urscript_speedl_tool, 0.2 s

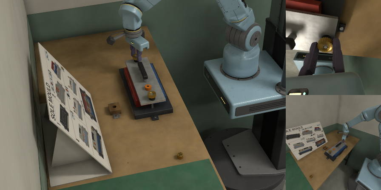R -80 1018 1568, -1 100 -1, -57 0 82, 29. Base. Camera 1106, -3 62 79, 100 4 0

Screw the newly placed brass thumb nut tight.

speedl(in_tool([0.019, 0.000, 0.000, -0.02, 0.00, -1.02]), a=5)
rq_move(255)
set_base([0.000, 0.000, 0.00])
